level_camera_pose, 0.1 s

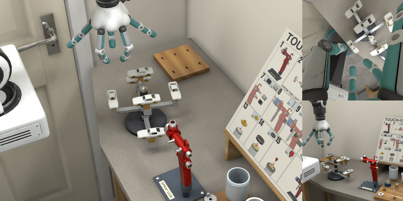R -134 781 1092, 0 100 0, 16 0 -99, 54, tips 0 -35 146, 113 -37 129, 21 29 146, -21 28 147, -112 -36 130. Base. Camera 1030, -3 66 75, 100 4 0
R467695523500600500516500401054t500500500i500500500m500500500r500500500l500500500 B500500500

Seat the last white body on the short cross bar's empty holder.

done
